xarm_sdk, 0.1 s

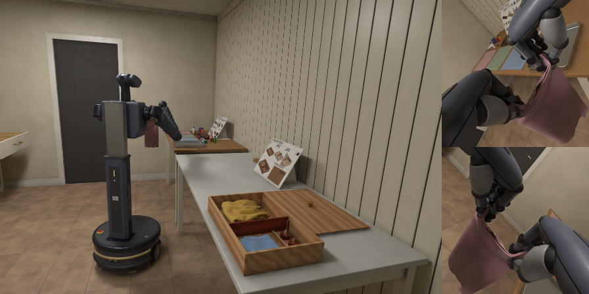R 495 -68 303, 16 14 -98, 75 63 21, 0, tips 13 40 122, 21 49 125, 4 49 126, -12 47 122, -28 49 109. L 480 25 302, 19 -8 -98, -91 37 -21, 0, tips 13 -43 125, 21 -54 127, 3 -53 128, -13 -47 121, -28 -49 109. Base. Camera -1879 -948 605, 97 10 -21, 11 -99 4
right.set_servo_cartesian([494.8, -67.7, 302.6, 167.9, -0.1, 130.1])
right.set_gripper_position(0)
right.move_thumb(12.8, 39.6, 122.5)
right.move_index(21.3, 48.7, 125.1)
right.move_middle(3.7, 49.4, 126.0)
right.move_ring(-12.4, 46.7, 122.0)
right.move_little(-27.6, 48.7, 109.0)
left.set_servo_cartesian([480.4, 24.6, 302.3, -168.0, -0.2, -112.3])
left.set_gripper_position(0)
left.move_thumb(13.1, -43.2, 125.3)
left.move_index(20.9, -54.0, 126.7)
left.move_middle(2.6, -52.6, 127.6)
left.move_ring(-12.7, -46.9, 121.4)
left.move_little(-27.9, -48.7, 109.1)
base.move(0.0, 0.0, 0.0)

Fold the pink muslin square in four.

right.set_servo_cartesian([494.0, -68.2, 303.0, 167.8, -0.1, 130.1])
right.move_thumb(19.6, 70.3, 106.5)
right.move_index(18.4, 27.0, 113.6)
right.move_middle(5.1, 36.9, 119.7)
right.move_ring(-12.4, 47.6, 122.0)
right.move_little(-27.5, 49.0, 109.0)
left.set_servo_cartesian([479.6, 24.2, 302.7, -168.0, -0.1, -112.3])
left.move_thumb(17.1, -65.0, 117.2)
left.move_index(19.5, -37.2, 120.3)
left.move_middle(4.4, -42.3, 122.5)
left.move_ring(-12.6, -47.1, 121.1)
left.move_little(-27.8, -49.1, 109.1)
base.move(-11.9, -0.6, 6.4)
